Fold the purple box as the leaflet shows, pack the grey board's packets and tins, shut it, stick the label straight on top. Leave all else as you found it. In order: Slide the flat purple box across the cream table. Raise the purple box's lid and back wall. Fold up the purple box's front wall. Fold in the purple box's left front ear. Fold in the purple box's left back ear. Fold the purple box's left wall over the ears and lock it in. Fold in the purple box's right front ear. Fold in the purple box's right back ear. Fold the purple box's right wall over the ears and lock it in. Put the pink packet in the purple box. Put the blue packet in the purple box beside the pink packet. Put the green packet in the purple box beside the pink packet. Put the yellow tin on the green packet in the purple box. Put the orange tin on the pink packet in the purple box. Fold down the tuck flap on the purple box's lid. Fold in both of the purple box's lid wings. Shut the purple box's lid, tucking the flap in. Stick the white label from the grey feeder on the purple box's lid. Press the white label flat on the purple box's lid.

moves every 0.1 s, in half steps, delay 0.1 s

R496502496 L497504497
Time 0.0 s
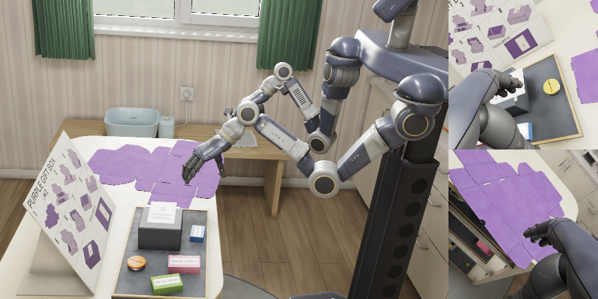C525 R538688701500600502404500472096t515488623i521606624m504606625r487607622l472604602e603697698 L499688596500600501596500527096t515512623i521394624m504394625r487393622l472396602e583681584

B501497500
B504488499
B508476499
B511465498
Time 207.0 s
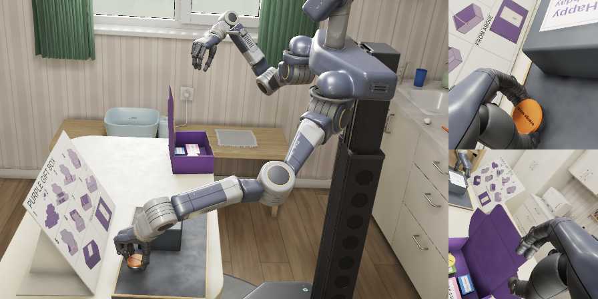C525 R489644733480594472445466424034t515522624i523571625m506572625r490540565l479539559e560664763 L458719530500600500572500430043t515483624i524425626m506425625r490458556l478458551e545660537

L504412504e513462473
L510408524501498501500e523466469
L517422548500496500500
L525454574500496500500
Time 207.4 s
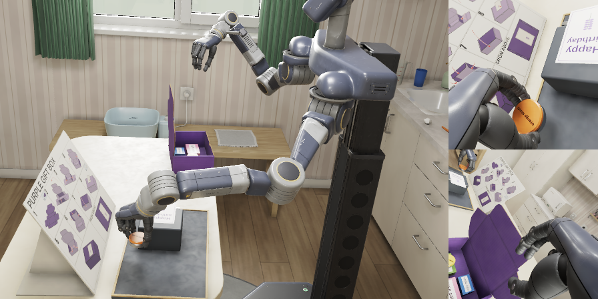C525 R489644733480594472445466424034t515522624i523571625m506572625r490540565l479539559e560664763 L459701534500600500572500431043t515483624i524425626m506425625r490458556l478458551e549655531

L533486592501494499500
L534500599501494499500e535514490
L533502600500494500500
L534502602501494501500
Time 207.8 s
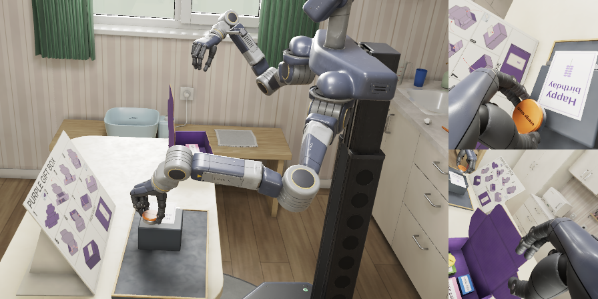C525 R489644733480594472445466424034t515522624i523571625m506572625r490540565l479539559e560664763 L464697551500600499575499434043t515483624i524425626m506425625r490458556l478458551e558658528

L534502602503494500500
L534502599501492499500e503502500
L534502599500494500500e494496500
L534502599500494500500e486500506
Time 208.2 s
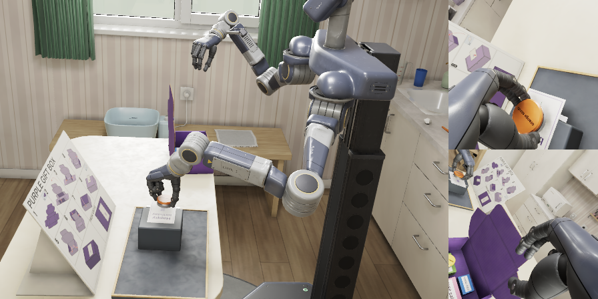C525 R489644733480594472445466424034t515522624i523571625m506572625r490540565l479539559e560664763 L472697573500600500578500438043t515483624i524425626m506425625r490458556l478458551e562661528

L533502600503494500500e479502510
L533502600503494500500
L534502599500494500500
L534502599500492500500
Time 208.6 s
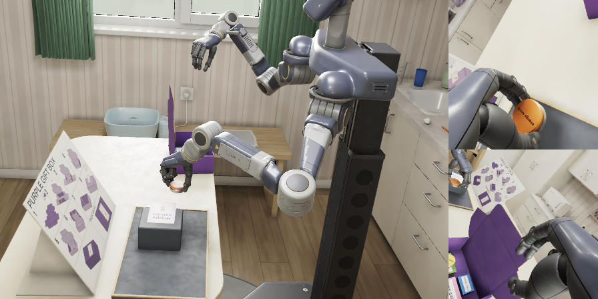C525 R489644734480594472445466424034t515522624i523571625m506572625r490540565l479539559e560664763 L480697598500600500581500442043t515483624i524425626m506425625r490458556l478458551e558662530

L534502599500492500500
L534502599501494499500e439500535
L533502598501494499500e434498544
L533502598500492500500e432502557
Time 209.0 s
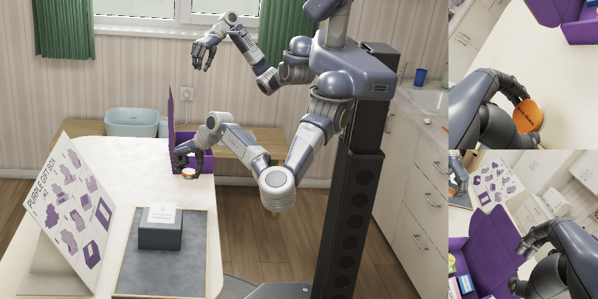C525 R489644734480594472445466424034t515522624i523571625m506572625r490540565l479539559e560664763 L487697621500600500584500446043t515483624i524425626m506425625r490458556l478458551e547664537

L534502599501492501500e432504568
L527502600501494501500e431500578
L518504600500494500500e431496586
L504504600500494500500e435490596
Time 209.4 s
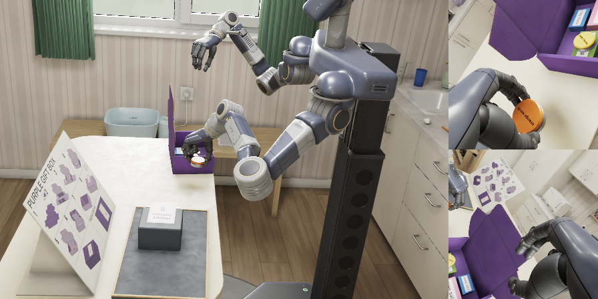C525 R489644734480594472445466424034t515522624i523571625m506572625r490540565l479539559e560664763 L493698643500600500587500451043t515483624i524425626m506425625r490458556l478458551e532666552

L494502602500494500500t502483497m499508498r500499500e442488600
L491502602500492500500e450484606
L489502602501492501500e462482603
L487502600501494501500e472480605
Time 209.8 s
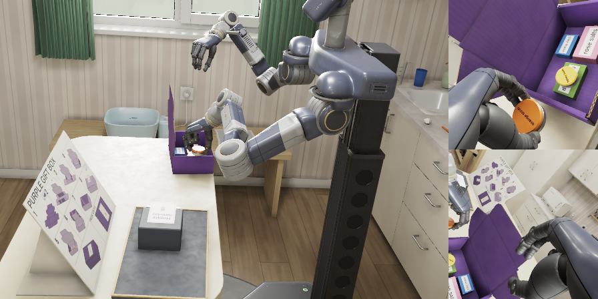C525 R489644734480594472445466424034t515522624i523571625m506572625r490540565l479539559e560664763 L492698664501600499589499455043t516483624i524425626m506426625r490457556l478458551e520664574

L487502600501494501500e479476603
L486502602501494501500e487474606
L486502602501494501500e497474605
L487502600501494501500e506472605
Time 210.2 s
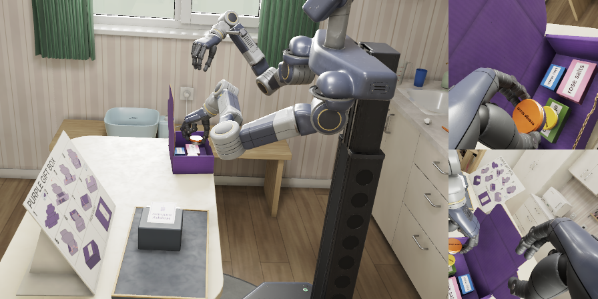C525 R489644734480594472445466424034t515522624i523571625m506572625r490540565l479539559e560664763 L488699690501600499592499460043t516483624i524425626m506426625r490457556l478458551e516660598

L487506598501494501500e516474603
L490530583501496501500e524488589
L491554562501496501500e527500569
L494566531e521512538
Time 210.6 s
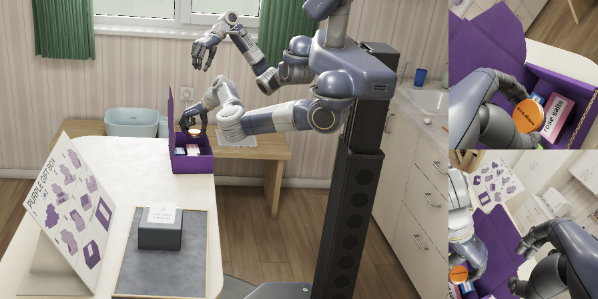C525 R489644734480594472445466424034t515522624i523571625m506572625r490540565l479539559e560664763 L486701708501600499593499464043t516483624i524425626m506426625r490457556l478458551e519656620

L497562506e514518511
L500548494t500483497e507516501
L501534496
L501522499
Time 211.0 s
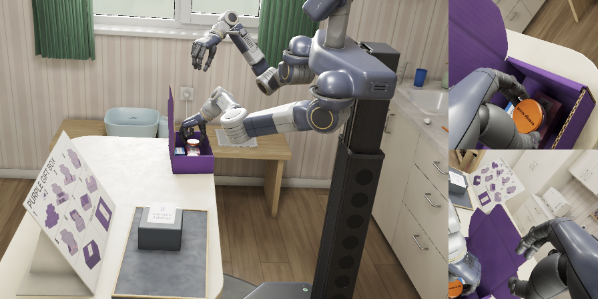C525 R489644734480594472445466424034t515522624i523571625m506572625r490540565l479539559e560664763 L485715713501600500594499465043t516483624i524425626m506426625r490457556l478458551e523659625

L501514499501500501500
hold
hold
hold
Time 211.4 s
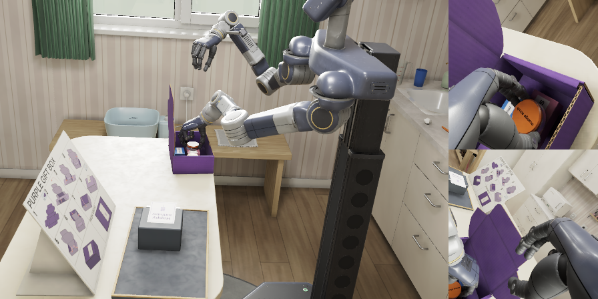C525 R489644734480594472445465424034t515522624i523571625m506572625r490540565l479539559e560664763 L485717713500600500594500465043t515483624i524425626m505426625r490457556l478458551e524661625

Lt500491499i500505499m500504499
L503504497t499500500i499500500m500501500
Lt500501500i500498500m500498500
Lt500503500i500497500m500497500
L501500499t500503500i500496500m500496500
Lt500505500i500494500m500494500r500501502l500501501
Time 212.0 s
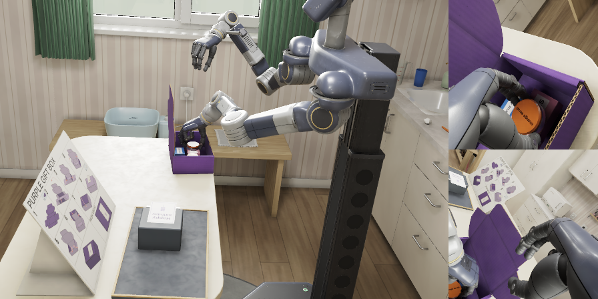C525 R489644734480594472445465424034t515522624i523571625m506572625r490540565l479539559e560664763 L485718713500600500594500465047t515485624i524423626m505424625r490457556l478458551e524661625

Lt500503500i500496500r500503503l501502505
Lm501497500r500502506l500501504
Lr500501504l501502504
Lr500500503l500501504
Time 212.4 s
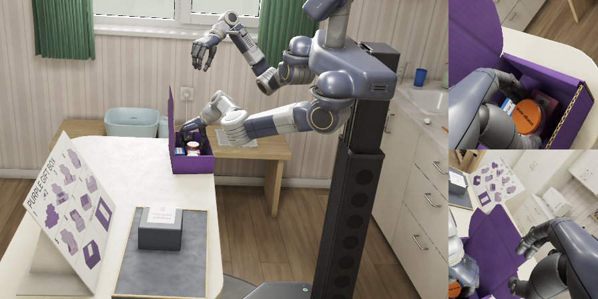C525 R489644734480594472445465424034t515522624i523571625m506572625r490540565l479539559e560664763 L485717713500600500594500465056t515489624i524418626m506418625r490460560l478460554e524661625

L501496499r500500502l501501504
L501490499r500500502l500500503
L503474497r500500502
L503454497r500500502
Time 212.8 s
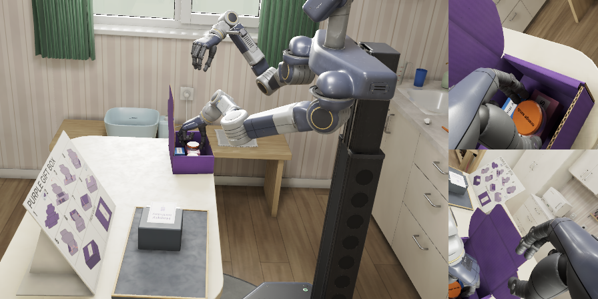C525 R489644734480594472445466424034t515522624i523571625m506572625r490540565l479539559e560664763 L485717713500600500594500465056t515489624i524418626m506418625r490460563l479461558e523661625

L501434499r500500502
L501420499e484456504
L507420487500504500500t500508500i500491500m500491500
L516428467501510504500t500511500i500489500m500489500
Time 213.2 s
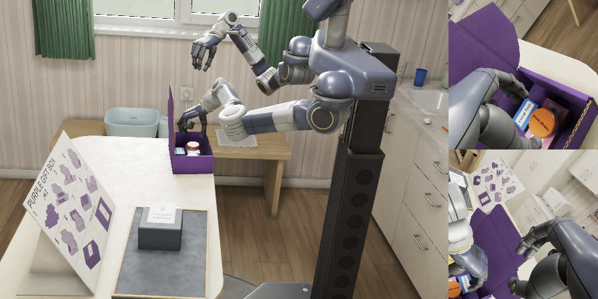C525 R489644734480594472445465424034t515522624i523571625m506572625r490540565l479539559e560664763 L485702713500600501594500465056t515489624i524418626m506418625r490460566l478461559e521655624

L521440448504516507500
L527452434506520508500
L531460426506524508500e479500411
L534464426506524508500e484498408
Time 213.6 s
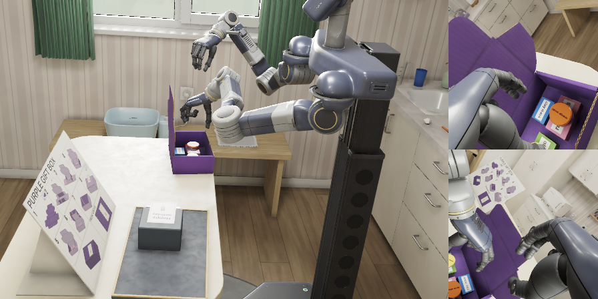C525 R489644734480594472445465424034t515522624i523571625m506572625r490540565l479539559e560664763 L489688703495600504589506455078t515500624i524407626m507407625r490460566l478461559e516654610

L534464426506524508500
L534466426504526510500
L534464426504526510500
L533464425506524508500e511500409
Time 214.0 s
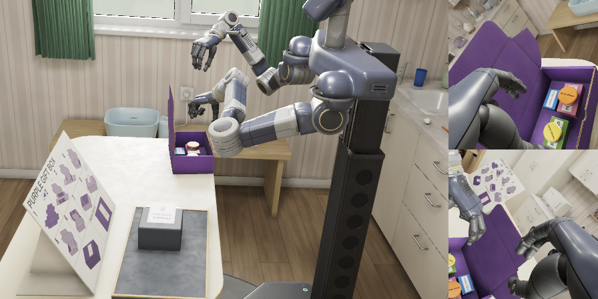C525 R489644734480594472445465424034t515522624i523571625m506572625r490540565l479539559e560664763 L495679687488599510578515440078t515500624i524407626m507407625r490460566l478461559e514655590

L525474441506518506500e513498431
L514490472e506496469
L504500496500504500500
L501502501
